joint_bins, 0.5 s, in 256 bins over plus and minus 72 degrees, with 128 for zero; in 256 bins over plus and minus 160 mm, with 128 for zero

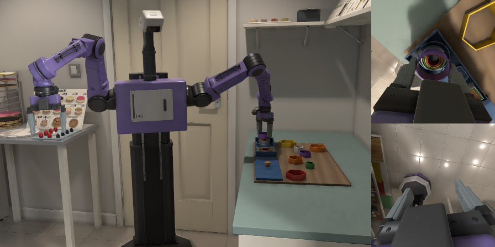R joints 152 -3 -27 85 40 -85 -3, 521 -388 1064, 0 0 -100, 0 -100 0, 94. L joints 144 48 -105 110 81 -64 -25, -76 628 856, 0 0 -100, 93 37 0, 69. Torso joints 691. Camera 1881 -90 1344, -97 14 -20, 14 99 -2

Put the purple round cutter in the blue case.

128 128 128 128 128 128 128 255 128 130 129 127 128 130 127 162 128
